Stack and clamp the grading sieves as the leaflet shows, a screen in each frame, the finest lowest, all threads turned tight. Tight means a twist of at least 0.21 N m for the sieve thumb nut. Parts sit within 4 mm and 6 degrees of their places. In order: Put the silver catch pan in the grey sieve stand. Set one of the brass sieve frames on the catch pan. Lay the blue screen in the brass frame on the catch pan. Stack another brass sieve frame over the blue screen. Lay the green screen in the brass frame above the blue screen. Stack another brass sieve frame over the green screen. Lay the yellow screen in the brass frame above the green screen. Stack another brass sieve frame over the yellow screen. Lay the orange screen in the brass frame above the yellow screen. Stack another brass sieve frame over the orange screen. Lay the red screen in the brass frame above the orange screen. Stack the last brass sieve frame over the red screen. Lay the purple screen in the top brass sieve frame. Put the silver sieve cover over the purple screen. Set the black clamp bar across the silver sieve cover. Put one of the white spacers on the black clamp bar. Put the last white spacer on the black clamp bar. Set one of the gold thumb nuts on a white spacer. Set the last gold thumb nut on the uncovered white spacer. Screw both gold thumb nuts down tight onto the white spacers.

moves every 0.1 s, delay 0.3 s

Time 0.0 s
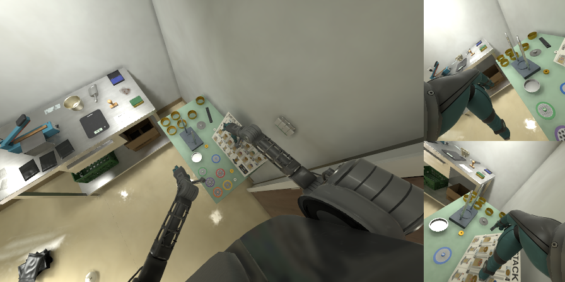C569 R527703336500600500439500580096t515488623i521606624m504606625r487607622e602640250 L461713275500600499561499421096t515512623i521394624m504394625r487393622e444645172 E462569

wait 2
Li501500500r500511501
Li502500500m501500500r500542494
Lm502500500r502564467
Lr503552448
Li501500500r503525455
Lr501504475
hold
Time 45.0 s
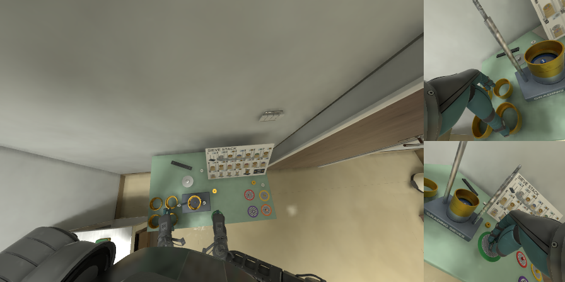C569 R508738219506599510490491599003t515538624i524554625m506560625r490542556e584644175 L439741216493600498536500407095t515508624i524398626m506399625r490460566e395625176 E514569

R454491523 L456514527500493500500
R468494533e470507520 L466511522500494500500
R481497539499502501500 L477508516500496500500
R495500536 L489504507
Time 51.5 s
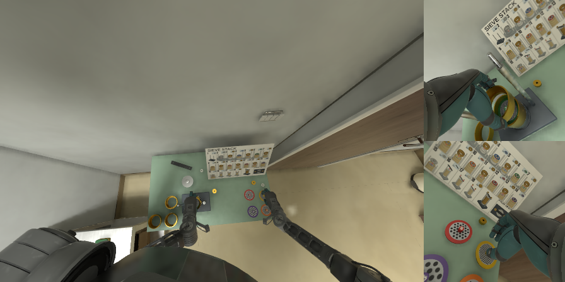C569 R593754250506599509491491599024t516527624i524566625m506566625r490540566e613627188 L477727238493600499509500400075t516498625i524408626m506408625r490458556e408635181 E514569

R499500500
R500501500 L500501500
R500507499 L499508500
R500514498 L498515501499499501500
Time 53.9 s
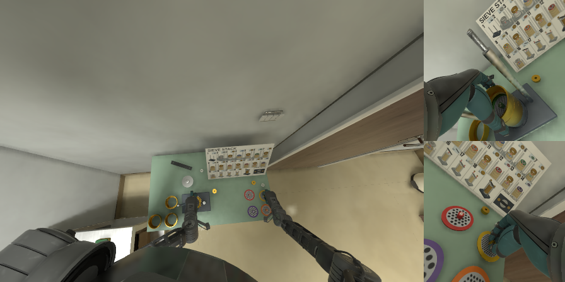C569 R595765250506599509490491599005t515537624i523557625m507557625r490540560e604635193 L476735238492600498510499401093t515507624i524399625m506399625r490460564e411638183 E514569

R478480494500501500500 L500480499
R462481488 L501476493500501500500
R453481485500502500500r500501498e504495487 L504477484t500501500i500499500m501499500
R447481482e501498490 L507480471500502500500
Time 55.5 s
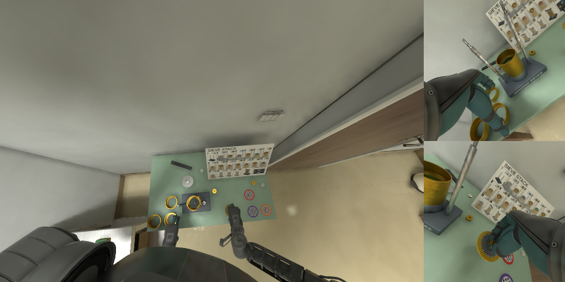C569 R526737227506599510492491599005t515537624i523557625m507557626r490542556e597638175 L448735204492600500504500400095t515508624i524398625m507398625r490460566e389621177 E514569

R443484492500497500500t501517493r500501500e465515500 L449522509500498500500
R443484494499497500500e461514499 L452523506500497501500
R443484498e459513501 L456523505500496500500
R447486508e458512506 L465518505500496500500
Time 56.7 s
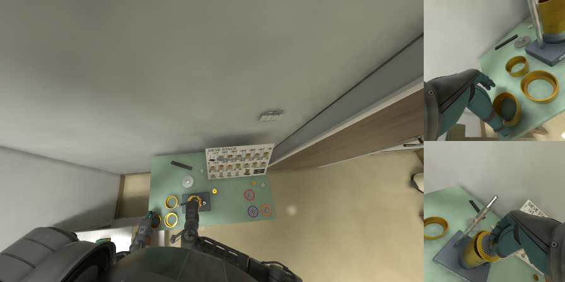C569 R476724238506599510490491599005t515538624i523557625m507557626r490543556e559651182 L411752209493600499509500400095t515508624i524398625m507398625r490460566e381621187 E514569

R500501500500501500500
hold
R500500500
R500501499 L500501500
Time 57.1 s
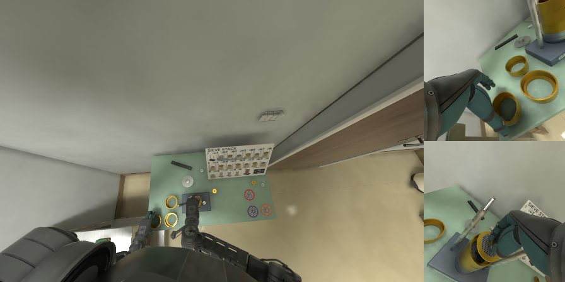C569 R476724240506599510490491599005t515538624i523557625m507557626r490543556e559651182 L411751209493600499509500400095t515508624i524398625m507398625r490460566e381621187 E514569

R499507499501500500500t500516494 L500508500
R497513499502500500500 L500515501
R498514499 L501520501
R499512500e496501506 L501521501500499500500t500495500i500506500m500506500
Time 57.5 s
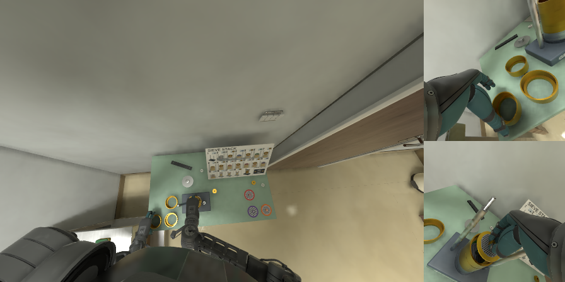C569 R476725240506599510491491599005t515538624i523557625m507557626r490543556e559651182 L411753209493600499509500400095t515508624i524398625m507398625r490460566e382621187 E514569

R500512500 L500519500t500489500i500512500m500512500
R500513501 L500516500t500489500i500511500m500512500
R499514499 L500509500t500499500i500499500m500501500
R500513500 Lt500493501i500501500m500501500r500500499
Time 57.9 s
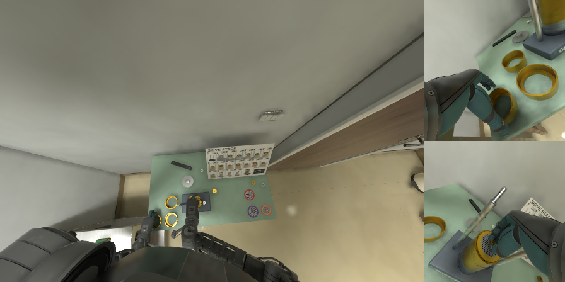C569 R476731240506599511491489599005t514537624i523557625m507557626r490543556e557651184 L412761209493600500510500401084t515503625i524405626m506404625r490460566e388628189 E514569

R501509500 Lt500485502i499505501m500505500r500500497
Lt501480501i499509501m500509500
Lm500510500r500500497
Lt501482499i500510500m500511499r500500497
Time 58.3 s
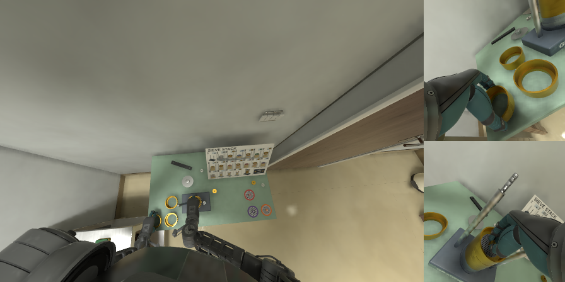C569 R476735240506599511490489599004t514537624i523557625m507557626r490543556e555651185 L412763209493600499510500401077t515498625i524407626m506407625r490460565e389629189 E514569

R501501499
R501495500 Lr500500497
R500487500 L500500500t501481500r500499497
R500480500
R500478499
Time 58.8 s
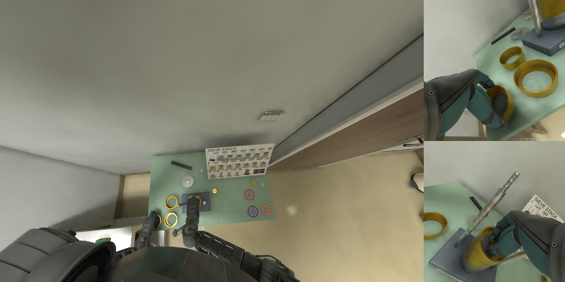C569 R476735240506599511490489599005t514537624i523557625m507557626r490543556e555651185 L411763209493600499510500401075t515498625i524408626m507408625r490460561e389630189 E514569

R500480500 Li499508501r500499498
R500484500
R500491500
Lr500499499
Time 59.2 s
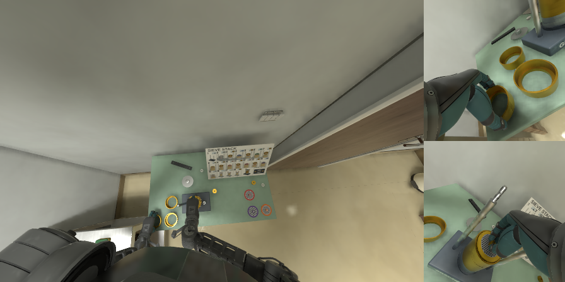C569 R476728239506599511490489599005t514537624i523557625m507557626r490543556e558651183 L412763209493600499510500401075t515498625i524408625m507408625r490459558e389629189 E514569

hold
hold
R500506501500500499500
R500512501
R500514500e496501506
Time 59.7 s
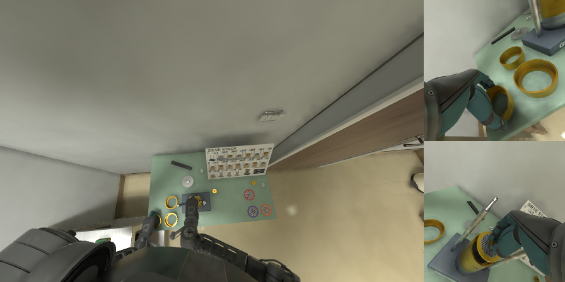C569 R476725239506599511490489599005t514537624i523557625m507557626r490543556e558651182 L411763209493600499510500401075t515498625i524408626m507408625r490457556e389629189 E514569

R500512500
R500512500
R500513500
R500514500
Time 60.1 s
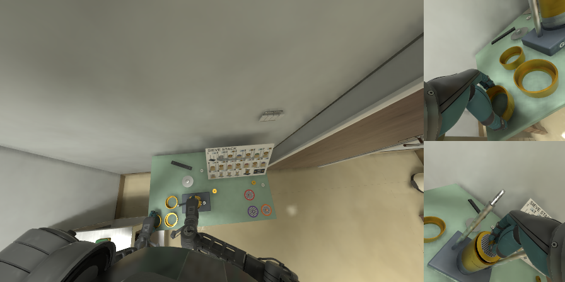C569 R476729240507599511490489599005t514537624i523557625m507557626r490543556e557651184 L412763209493600499510500401075t515498625i524408626m507408625r490457556e389629189 E514569

R500513500
R500509500
hold
hold
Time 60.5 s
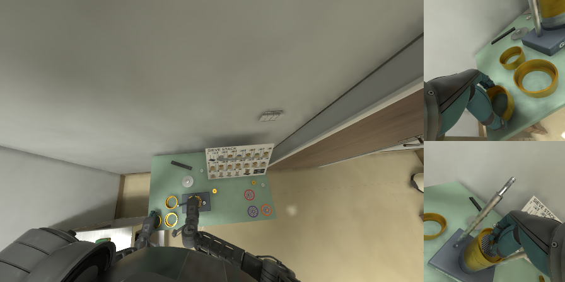C569 R476734240507599511490489599005t514537624i523557625m507557626r490543556e555651185 L411763209493600499510500401075t515498625i524408626m507408625r490457556e389629189 E514569

hold
Rt501508498i500496499m499495498
Rt500499500i500499500m500499500
Rt500498500i500502500m500502500
Rt500496500i500504500m501504500
Rt500496500i500505500m500505500
hold
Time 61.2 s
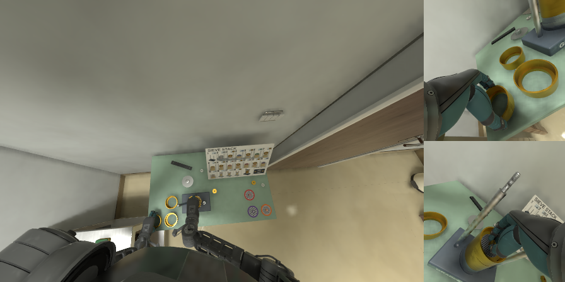C569 R476735240507599511490489599007t514536624i524557625m506558626r490543556e554651185 L411763209493600499510500401075t515498625i524408626m507408625r490457556e389629189 E514569

Rt500496500
Rt500496501
Rt500496501
Rt500496501
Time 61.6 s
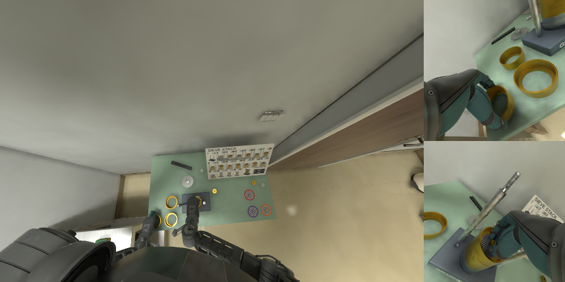C569 R476735240507599511490489599014t514534623i524562625m506563626r490543556e554651185 L411763209493600499510500401075t515498625i524408626m507408625r490457556e389629189 E514569

R501495499t500496501
R501486499t500495501
R500475497t501499501m500501500r500499502 L500494500
R500469494t501501500i500501500r500498506 L500485500
R500469485t501499500i500504500m500504500r500498508e512498489 L506473499500501500500
R501476474t501498500r500498506e512497486 L518464499500502500500
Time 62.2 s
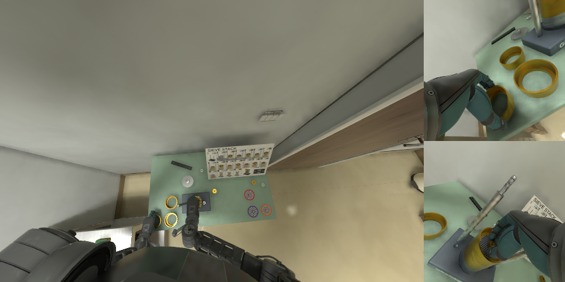C569 R476732240507599511490489599018t514529624i524562625m506563626r490543556e557651183 L412763209493600499510500401075t515498625i524408626m507408625r490457556e389629189 E514569

R508486466m500502499r500499505 L532461499500503500500
R520497464499501500500 L541463498500503500500
R534506469499502500500t500499500 L547467499501504500500
R544512476500503500500 L552472499501505499500
